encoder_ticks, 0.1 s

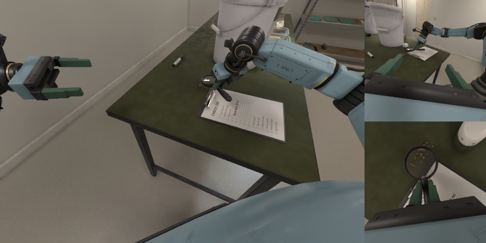R joints 58 62 -55 107 -117 81 38, 510 -344 69, 42 1 -91, 3 -100 0, 17. L joints 51 24 -23 76 -61 87 -68, 506 95 212, -16 -98 -10, -98 17 -10, 110. Torso joints 149. Camera 94 -28 418, 62 -24 -75, -36 -93 0
2712,2749,1426,3262,716,2968,2476,17,2627,2319,1787,2909,1352,3036,1272,110,149

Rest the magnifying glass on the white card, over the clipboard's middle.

2667,2839,1443,3356,709,2970,2607,0,2626,2319,1787,2910,1352,3036,1273,110,149
